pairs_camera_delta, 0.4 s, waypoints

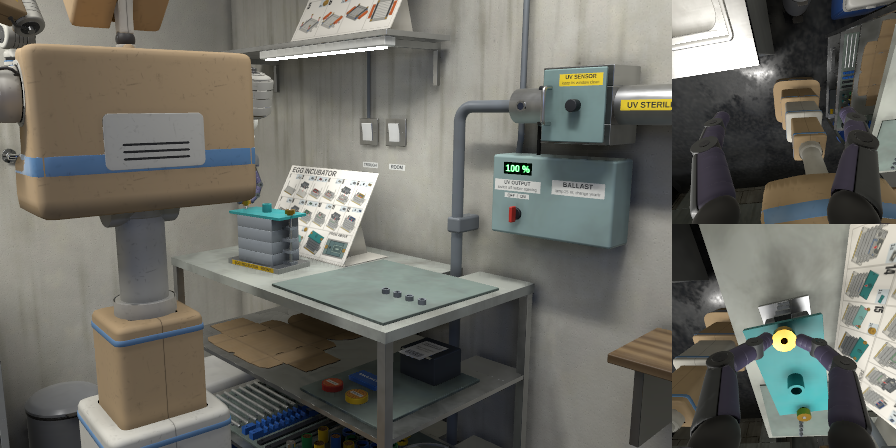R -274 -76 1949, 1 99 17, 83 -10 55, 24, tips 0 -20 145, 0 21 146. L -746 -209 1538, 1 98 18, 82 -11 57, 126, tips 0 75 146, 0 -74 147. Base. Camera 458, -1 -98 -18

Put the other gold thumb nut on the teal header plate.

R: position x=+0 y=+6 z=+1 rotation rx=-0.1 ry=-0.1 rz=+0.0 grip=-14 thumb thumb_x=+0 thumb_y=+14 thumb_z=-6 index index_x=+0 index_y=-21 index_z=-9 | L: position x=+0 y=+0 z=+0 rotation rx=-0.1 ry=+0.0 rz=+0.0 | base forward=+0 left=+0 turn_left=+0.0
